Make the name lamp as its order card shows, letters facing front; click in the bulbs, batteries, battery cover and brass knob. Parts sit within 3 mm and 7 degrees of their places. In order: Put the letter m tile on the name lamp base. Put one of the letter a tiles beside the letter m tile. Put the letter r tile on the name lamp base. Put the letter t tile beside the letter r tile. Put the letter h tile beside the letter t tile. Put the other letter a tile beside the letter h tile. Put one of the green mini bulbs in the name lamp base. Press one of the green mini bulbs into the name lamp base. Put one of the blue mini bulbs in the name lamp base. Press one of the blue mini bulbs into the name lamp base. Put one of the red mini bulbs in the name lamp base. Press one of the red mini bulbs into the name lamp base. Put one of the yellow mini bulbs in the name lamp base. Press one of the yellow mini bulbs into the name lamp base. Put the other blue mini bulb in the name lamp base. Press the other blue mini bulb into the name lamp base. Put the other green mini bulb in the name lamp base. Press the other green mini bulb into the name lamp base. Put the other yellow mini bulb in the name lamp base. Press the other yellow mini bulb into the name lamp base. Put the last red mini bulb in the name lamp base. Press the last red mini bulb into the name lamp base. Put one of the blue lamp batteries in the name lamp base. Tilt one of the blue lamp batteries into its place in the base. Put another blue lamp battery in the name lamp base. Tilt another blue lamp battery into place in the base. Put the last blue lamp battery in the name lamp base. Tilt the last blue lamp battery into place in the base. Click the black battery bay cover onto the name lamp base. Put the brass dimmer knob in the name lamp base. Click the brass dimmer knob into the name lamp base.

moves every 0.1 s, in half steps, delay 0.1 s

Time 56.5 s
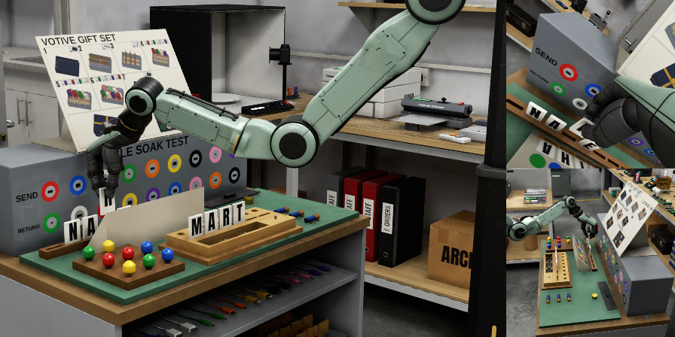C513 R419617702500600500426500567001t519545648i530565649m508566649r487549571e526582669

R516398503503500505500r500501497
R524398503503500505500
R536404507503498505500
R550414509503498505500r500501499
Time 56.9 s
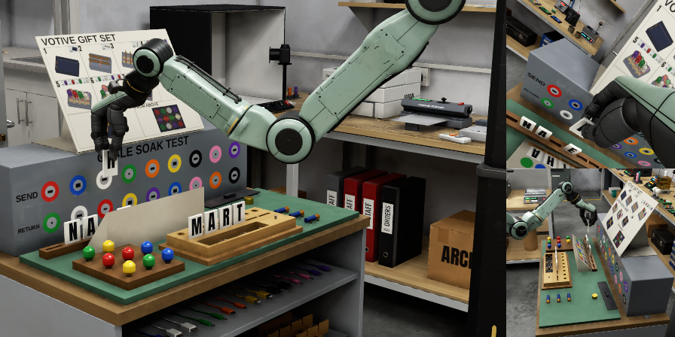C513 R423594702495600502426495567001t519545648i530565649m508566649r487550568e525580670

R564432511
R575456514501500502500
R587478516501500502500
R597496517
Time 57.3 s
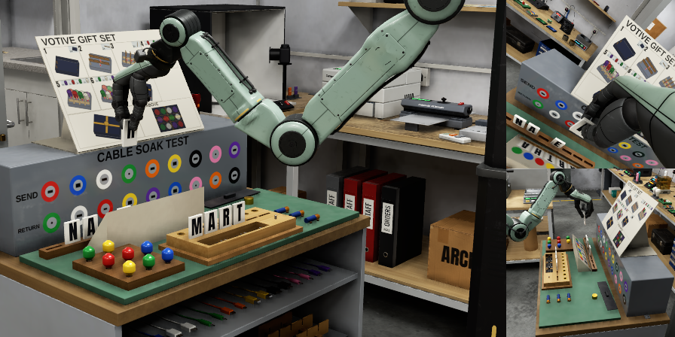C513 R436579705491599504426490567001t519545648i530565649m508566649r487551567e528583671

R601506518500500500500
R602508520
R603508518501500498500
R605510519
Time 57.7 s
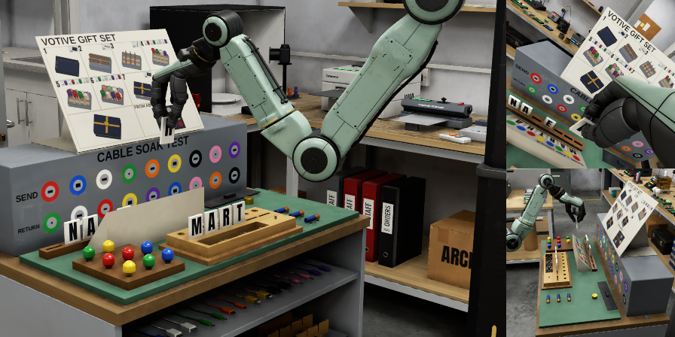C513 R458579709489599505426488567001t519545648i530565649m508566649r487551567e541592673

R603510518499498496500
R602510520
R599514519498500493500
R589524516498500493500
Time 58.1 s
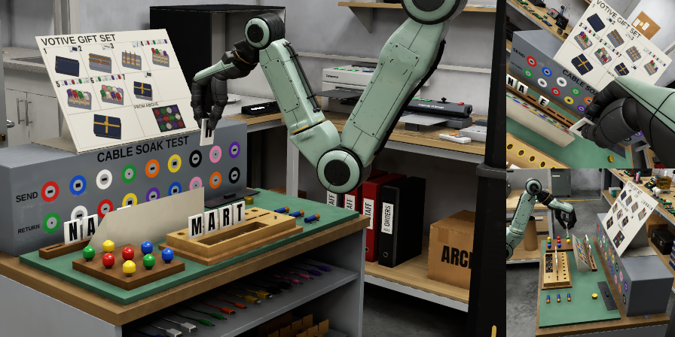C513 R481580713489599505426489566001t519545648i530565649m508566649r487551567e555599674

R573542514498500493500
R559568512498500493500
R545586509498500493500
R532596505498500493500
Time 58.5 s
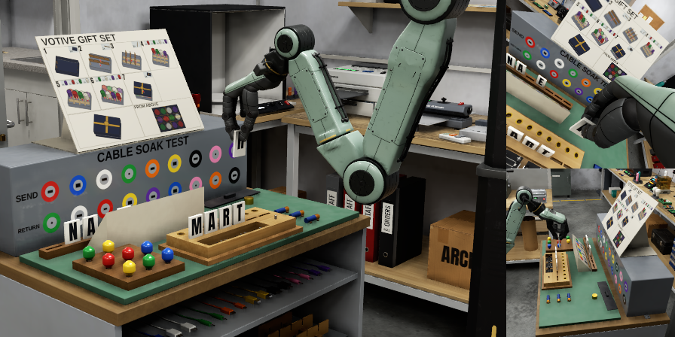C513 R498590716494600503425493566001t519545648i530565649m508566649r487551567e570604670

R520598504
R510594501499500498500
R506582500
R502564501
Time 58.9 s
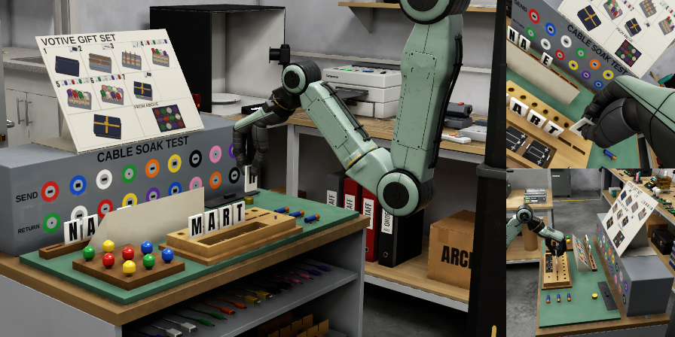C513 R503611717497600502425497566001t519545648i530565649m508566649r487551567e586607661

R500548500
R500538500
R500528500
R500514500
